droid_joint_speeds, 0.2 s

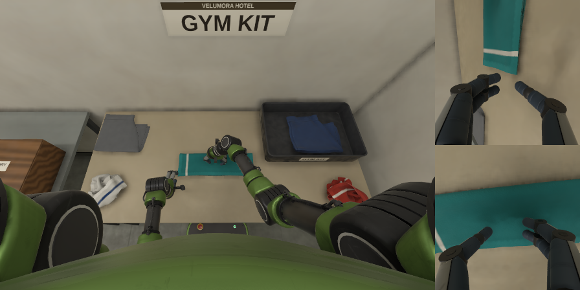R joints -22 11 60 44 -61 94, 465 10 50, -1 1 -100, 0 -100 -1, 50, tips 0 -34 145, 12 33 147, -12 33 146. L joints 6 -25 96 3 -70 -10, 367 227 72, 67 -7 -74, -74 1 -67, 24, tips 0 21 145, 12 -20 146, -12 -20 146. Torso joints 844. Base. Head 0 64. Camera 94 1 1028, 44 0 -90, 0 -100 0

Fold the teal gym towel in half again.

[0.00, 0.06, -0.23, 0.07, 0.12, -0.14, 0.60, 0.000, 0.000, 0.000, 0.000, 0.000, 0.000, 0.000, 0.000, 0.000, 0.00, 0.00, 0.00, 0.00, 0.00, 0.00, 0.81, 0.000, 0.000, 0.000, 0.000, 0.000, 0.000, 0.000, 0.000, 0.000, 0.000, 0.000, 0.000, 0.00, 0.00, 0.00]
